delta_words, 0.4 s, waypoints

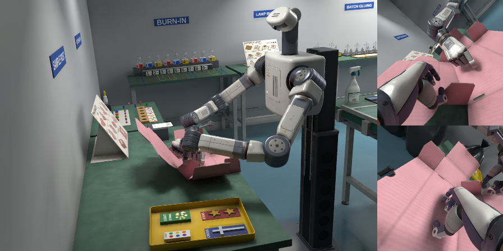R 3 739 1644, -1 100 -1, 21 -1 -98, 36, tips 14 12 112, 15 83 113, 6 43 74, -10 41 66, -22 39 59. L -73 651 1519, -23 92 32, 19 36 -91, 9, tips 18 -30 106, 18 -64 107, 6 -43 74, -10 -40 66, -21 -39 60. Base. Camera 1544, -2 31 95, 100 7 0

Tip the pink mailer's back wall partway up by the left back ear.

R down 7 away 1 tipaway 1 tipright 1 open 3t500500500i499506502m500500500r500500499l500501500 L left 18 up 6 near 4 tipright 1 open 3t501503501i500500500m500500499r500500500l500500500 B500500500
